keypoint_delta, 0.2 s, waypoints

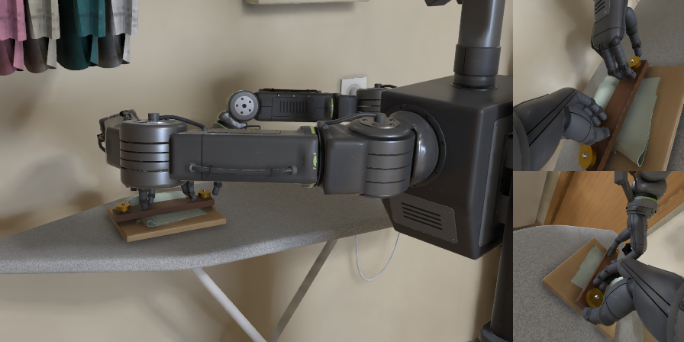R -110 476 1258, 0 100 0, -88 -1 -47, 39, tips 13 14 104, 20 66 105, 5 66 105, -8 34 56, -18 32 50. L -226 477 1203, 0 100 0, -4 0 -100, 10, tips 12 -29 105, 20 -52 106, 5 -52 105, -9 -33 56, -18 -33 50. Base. Camera 1405, 0 32 95, 100 0 0

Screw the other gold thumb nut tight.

R498501501505499504497500499t499499500i500500500m500500500r500500499l500500500 L499513500502500493502500502t503502500i499500500m501501500r500500500l500500500 B500500500
